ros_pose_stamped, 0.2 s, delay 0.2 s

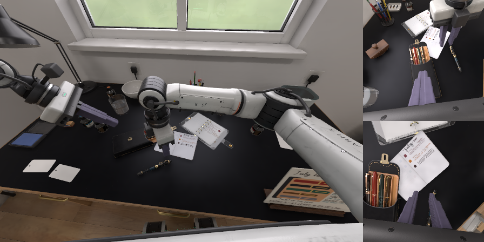R 388 44 58, 0 0 -100, -94 -33 0, 29. L 454 222 153, 15 -56 -82, -97 -25 0, 0. Base. Camera 148 -5 483, 67 -4 -74, -7 -100 0
right_pose: {position: {x: 0.3883, y: 0.0439, z: 0.0584}, orientation: {x: 0.815, y: -0.579, z: 0.001, w: 0.001}}
right_gripper: {position: 0.0288}
left_pose: {position: {x: 0.4541, y: 0.2225, z: 0.1527}, orientation: {x: 0.754, y: -0.583, z: 0.241, w: 0.185}}
left_gripper: {position: 0.0000}
base: {forward: 0.0000, left: 0.0000, turn_left: 0.000}

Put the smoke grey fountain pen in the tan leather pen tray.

right_pose: {position: {x: 0.4741, y: 0.0408, z: 0.0604}, orientation: {x: 0.816, y: -0.579, z: 0.002, w: 0.001}}
left_pose: {position: {x: 0.4822, y: 0.1978, z: 0.1185}, orientation: {x: 0.753, y: -0.568, z: 0.267, w: 0.198}}
left_gripper: {position: 0.0003}
